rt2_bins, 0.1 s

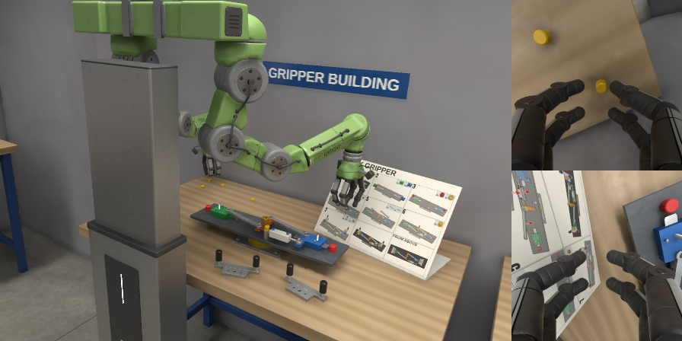R 429 -398 1010, 0 1 -100, -94 34 0, 23, tips 19 -19 147, 18 19 147, -18 19 147, -18 -19 146. L 632 341 894, 6 0 -100, 50 87 3, 27, tips 18 21 147, 18 -22 147, -18 -22 147, -18 22 147. Base. Camera -803 -823 1534, 80 51 -32, 55 -83 4

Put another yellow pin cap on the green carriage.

0 128 128 128 128 128 128 208 128 128 128 128 128 128 128 128 128 128 128 128 132 128 124 128 125 128 199 128 128 128 128 128 128 128 128 128 128 128 128 128 128 128
